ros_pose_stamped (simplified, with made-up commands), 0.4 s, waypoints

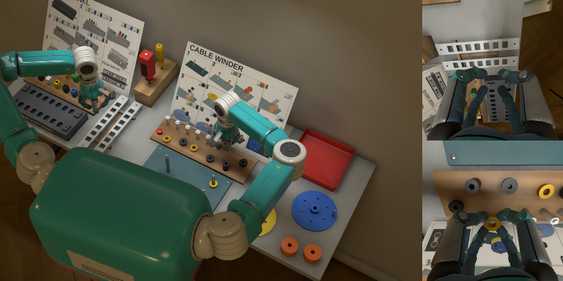R 500 -106 74, -1 0 -100, 80 60 -1, 22, tips 0 -18 122, 17 0 122, 0 18 122, -18 0 122. L 410 325 185, -1 0 -100, -84 -54 1, 28, tips 0 21 123, 21 0 123, 0 -21 123, -21 0 123. Base. Camera -544 -460 1675, 53 21 -82, 37 -93 1
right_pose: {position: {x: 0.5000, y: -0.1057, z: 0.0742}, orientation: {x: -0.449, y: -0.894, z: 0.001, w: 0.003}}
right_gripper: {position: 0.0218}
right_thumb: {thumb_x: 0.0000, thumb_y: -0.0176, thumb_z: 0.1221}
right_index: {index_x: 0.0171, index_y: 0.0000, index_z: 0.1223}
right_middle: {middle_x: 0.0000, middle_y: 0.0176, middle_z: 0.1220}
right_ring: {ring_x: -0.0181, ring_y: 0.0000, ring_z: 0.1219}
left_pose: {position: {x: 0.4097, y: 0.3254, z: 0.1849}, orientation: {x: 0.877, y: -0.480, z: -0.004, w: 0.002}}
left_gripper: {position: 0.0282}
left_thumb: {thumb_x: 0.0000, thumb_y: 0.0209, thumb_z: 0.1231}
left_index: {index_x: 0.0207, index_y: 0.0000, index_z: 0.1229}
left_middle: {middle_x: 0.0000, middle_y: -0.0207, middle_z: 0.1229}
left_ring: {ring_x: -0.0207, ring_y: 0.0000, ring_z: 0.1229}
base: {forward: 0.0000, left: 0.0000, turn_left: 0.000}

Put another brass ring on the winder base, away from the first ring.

right_pose: {position: {x: 0.4061, y: -0.0042, z: 0.1241}, orientation: {x: -0.477, y: -0.879, z: 0.001, w: 0.002}}
right_gripper: {position: 0.0071}
right_thumb: {thumb_x: 0.0000, thumb_y: -0.0103, thumb_z: 0.1187}
right_index: {index_x: 0.0056, index_y: 0.0000, index_z: 0.1173}
right_middle: {middle_x: 0.0000, middle_y: 0.0065, middle_z: 0.1166}
right_ring: {ring_x: -0.0067, ring_y: 0.0000, ring_z: 0.1165}
left_pose: {position: {x: 0.4095, y: 0.3256, z: 0.1849}, orientation: {x: 0.877, y: -0.480, z: -0.004, w: 0.002}}
left_gripper: {position: 0.0274}
left_thumb: {thumb_x: 0.0000, thumb_y: 0.0202, thumb_z: 0.1233}
left_index: {index_x: 0.0210, index_y: 0.0000, index_z: 0.1230}
left_middle: {middle_x: 0.0000, middle_y: -0.0210, middle_z: 0.1230}
left_ring: {ring_x: -0.0210, ring_y: 0.0000, ring_z: 0.1230}
